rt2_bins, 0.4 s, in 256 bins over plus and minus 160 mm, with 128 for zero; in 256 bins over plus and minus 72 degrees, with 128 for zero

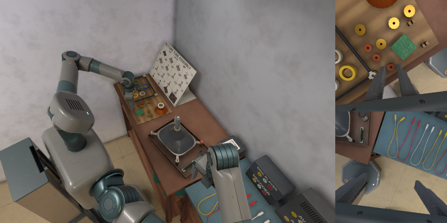R 348 -399 379, 0 0 -100, 0 -100 0, 128. L 492 406 43, 0 0 -100, -63 -77 0, 30. Base. Camera 54 -508 1144, 42 50 -76, 78 -63 2

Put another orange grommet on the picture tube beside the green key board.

0 128 128 128 128 128 128 0 128 127 126 128 128 128 195 128 128 128
